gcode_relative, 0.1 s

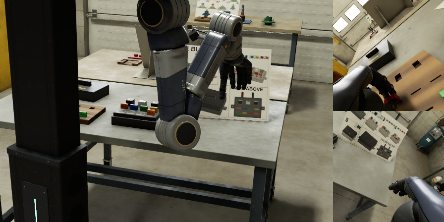R 335 -307 263, 0 0 -100, 100 0 0, 96, tips 15 -12 123, 21 106 124, 4 106 125, -13 107 122, -28 104 102. L 482 418 50, 19 4 -98, -97 -17 -19, 4, tips 15 -36 124, 24 -55 125, 7 -55 125, -10 -40 63, -21 -40 57. Base. Camera -966 -728 680, 85 41 -34, 44 -90 3

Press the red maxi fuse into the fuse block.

T2 G91 G1 X0.4 Y-1.3 Z10.2 A0.0 B0.0 C0.0 S0.4
